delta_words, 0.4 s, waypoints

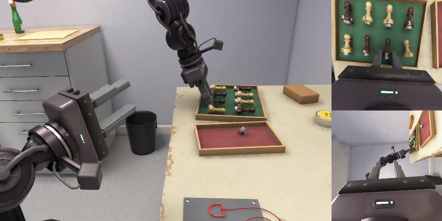R -78 169 412, 61 -16 77, 9 99 12, 38. L 119 325 755, 40 91 -5, -20 4 -98, 26. Camera 350, -2 43 90, 100 5 0

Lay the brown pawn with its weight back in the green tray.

R right 0 L down 1 tipaway 0 open 15
